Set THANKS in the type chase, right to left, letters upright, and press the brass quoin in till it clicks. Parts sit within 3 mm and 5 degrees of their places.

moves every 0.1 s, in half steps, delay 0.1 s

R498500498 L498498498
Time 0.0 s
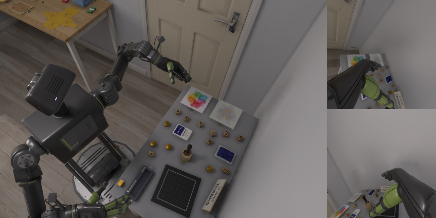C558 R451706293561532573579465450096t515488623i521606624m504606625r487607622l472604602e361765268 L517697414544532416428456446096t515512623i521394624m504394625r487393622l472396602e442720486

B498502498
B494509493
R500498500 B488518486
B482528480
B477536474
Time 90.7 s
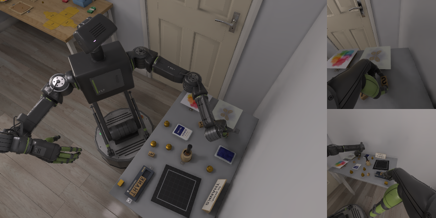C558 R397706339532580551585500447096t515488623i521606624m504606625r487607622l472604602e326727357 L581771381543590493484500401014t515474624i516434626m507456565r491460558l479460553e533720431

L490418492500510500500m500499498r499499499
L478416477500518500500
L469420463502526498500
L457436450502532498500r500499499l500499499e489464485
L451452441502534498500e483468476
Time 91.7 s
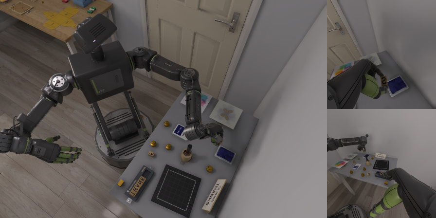C558 R397706339532580551585500447096t515488623i521606624m504606625r487607622l472604602e326727357 L561744355537590476439505421015t515474624i516434625m507455563r490458556l478458551e528705423

L436498435500536498500e475496472
L431498440501536496500e476492477
L428498446501536496500e478494479
L423498451500536498500e479496481
L421498457500536498500e483494486
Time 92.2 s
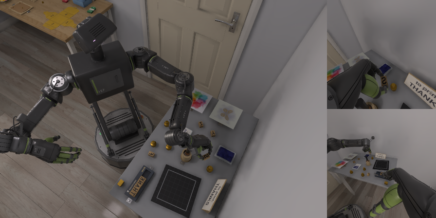C558 R397706339532580551585500447096t515488623i521606624m504606625r487607622l472604602e326727357 L541744338530589466416507446015t515474624i516434625m507455563r490458556l478458551e521703416

L418498464500536498500
L414498471500536498500
L410498479500536498500
L409498485499536496500
L409498493498536498500e493496494
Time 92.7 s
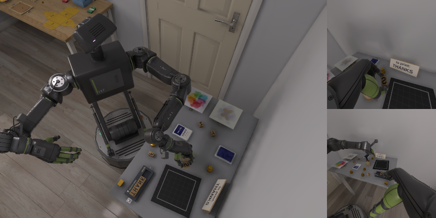C558 R397706339532580551585500447096t515488623i521606624m504606625r487607622l472604602e326727357 L517744329519589458403510477015t515474624i516434625m507455563r490458556l478458551e517703412

L411498497498536498500e495494497
L410500501498536498500e490494492
L408506501500536498500e490500492
L410514501500536498500e488504489
L414524502498536498500e490512490
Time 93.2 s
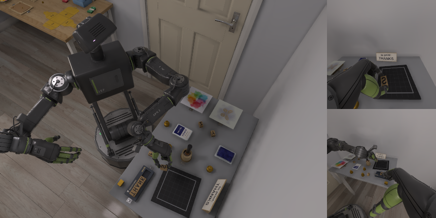C558 R397706339532580551585500447096t515488623i521606624m504606625r487607622l472604602e326727357 L492745327506588453401513511015t515474624i516434625m507455563r490458556l478458551e515702411

L420538501498534498500e486516487
L430550501498530498500
L449560501498522500500
L469562504500512500500
L485550503500506500500
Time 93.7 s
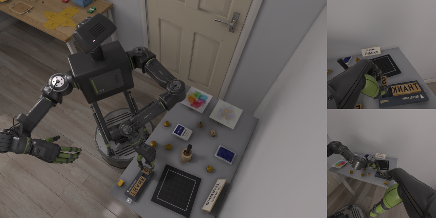C558 R397706339532580551585500447096t515488623i521606624m504606625r487607622l472604602e326727357 L473758327495588452408515536015t515474624i516434625m507455563r490458556l478458551e512707407

L496532501
L502518502e497506497
L502508502
hold
hold
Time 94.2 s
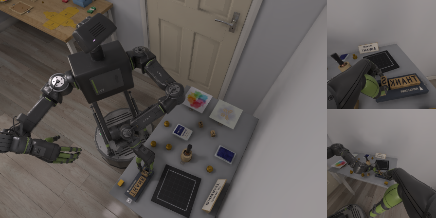C558 R397706339532580551585500447096t515488623i521606624m504606625r487607622l472604602e326727357 L471765327494588452409515538015t515474624i516434625m507455563r490458556l478458551e511712406

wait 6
L503498505
hold
L502498502
hold
hold
L500500502
L500504500502500500500
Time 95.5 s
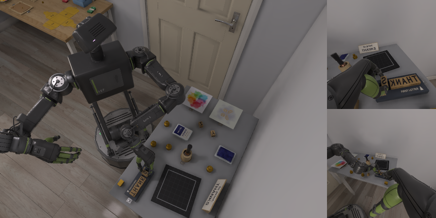C558 R397706339532580551585500447096t515488623i521606624m504606625r487607622l472604602e326727357 L472765327494588452409515538015t515474624i516434625m507455563r490458556l478458551e511712406

L498508498
L498508498
L498508500
L500508502
L500508502
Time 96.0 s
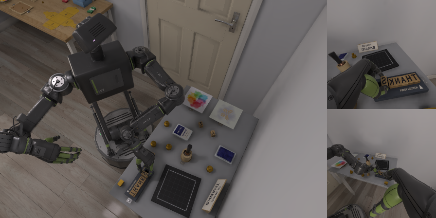C558 R397706339532580551585500447096t515488623i521606624m504606625r487607622l472604602e326727357 L471767327494588453409514538015t515474624i516434625m507455563r490458556l478458551e510713406

L499506504
L494502507
L497500505505500505500
L502500500509500514500
L505502497512500519500
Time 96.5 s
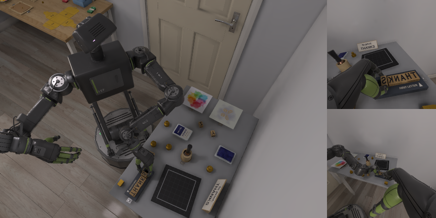C558 R397706339532580551585500447096t515488623i521606624m504606625r487607622l472604602e326727357 L470769327493589454408512538014t515474624i516433626m507455563r490458556l478458551e509714405

L505504495512500519500
L503504495507500514500
L503504497503500507500
hold
L500498500
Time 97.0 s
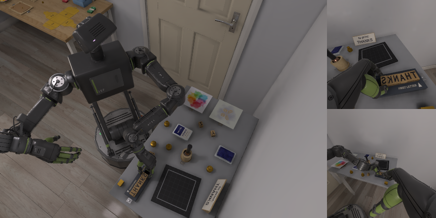C558 R397706339532580551585500447096t515488623i521606624m504606625r487607622l472604602e326727357 L471771326481591462408497538014t515474624i515433626m507455563r490458556l478458551e511716407

hold
hold
Lt503488497r500499500
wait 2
Lt501494499i500507499
L500500502t499500500i500500501r500501500
Lt500502500i500498500
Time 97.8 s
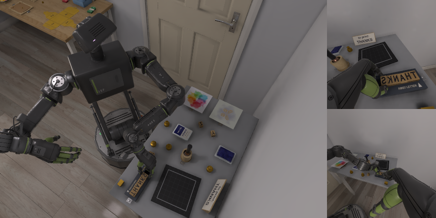C558 R397706339532580551585500447096t515488623i521606624m504606625r487607622l472604602e326727357 L471771326481591462408497538014t515474624i515433626m507455563r490457556l478458551e511716407

Lt500504500i501496500
L502496502t501510500i501490499m500501503r500501502l500501501
L502490502t500512500i500488499m500501506l501502505e498486498
L502478502t501508500i500492499r500501506l500501504e500480500
L499468504500502500500t500504500m499500506l501502504
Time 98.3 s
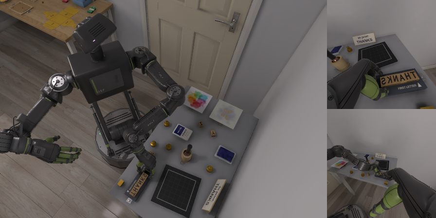C558 R397706339532580551585500447096t515488623i521606624m504606625r487607622l472604602e326727357 L471770325481591462408497538028t515483624i516423626m507456566r490459558l478459552e511715407

L498466502500510500500m499500506l500501505
L496468499500522498500r500500502
L492474498502530498500m500500503r500500502
L488480497502536498500
L484484497500538498500r500500502
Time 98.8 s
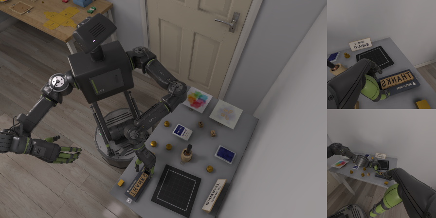C558 R397706339532580551585500447096t515488623i521606624m504606625r487607622l472604602e326727357 L469763325477591466414497551033t515487624i515420625m506456574r490459563l478461559e514711408

L482488496500538498500r500500502
L482490496500538498500e509490508
L482492496500536498500e509492508
L482492496500536498500
L482494496500538498500
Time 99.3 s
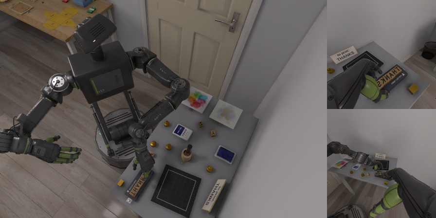C558 R397706339532580551585500447096t515488623i521606624m504606625r487607622l472604602e326727357 L464760324468592477437498578033t515487624i516420625m506456574r490459566l478461559e517709411

L483496494500538498500
L481496494500536498500
L478496495500536498500
L478496495499538496500
L480496496499538496500
